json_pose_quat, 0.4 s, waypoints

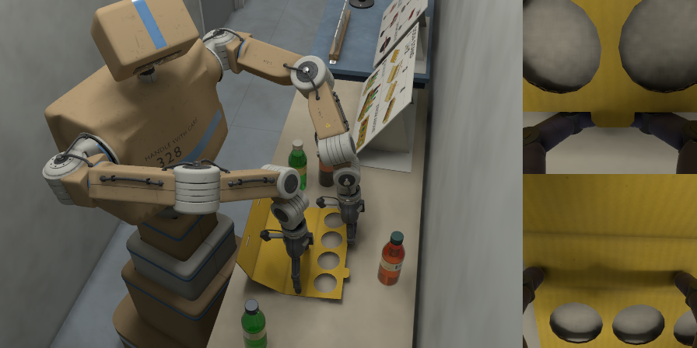R 457 -29 800, 12 5 -99, -34 94 0, 115, tips 0 -66 146, 0 66 147. L 525 136 780, 16 -1 -99, -33 94 -7, 0, tips 0 9 130, 0 -7 130. Base. Camera 811 -699 1916, -40 58 -72, 85 53 -5
{"right": {"position": [0.457, -0.029, 0.800], "rotation": [0.062, -0.172, 0.983, 0.013], "gripper": 0.115, "thumb": [0.000, -0.066, 0.146], "index": [0.000, 0.066, 0.147]}, "left": {"position": [0.525, 0.136, 0.780], "rotation": [0.080, -0.171, 0.982, -0.020], "gripper": 0.000, "thumb": [0.000, 0.009, 0.130], "index": [0.000, -0.007, 0.130]}, "base": [0.000, 0.000, 0.000]}

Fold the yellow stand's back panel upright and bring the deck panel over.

{"right": {"position": [0.457, -0.028, 0.792], "rotation": [0.063, -0.172, 0.983, 0.012], "gripper": 0.116, "index": [0.000, 0.067, 0.147]}, "left": {"rotation": [0.081, -0.171, 0.982, -0.021], "thumb": [0.000, -0.001, 0.122], "index": [0.000, 0.010, 0.119]}}
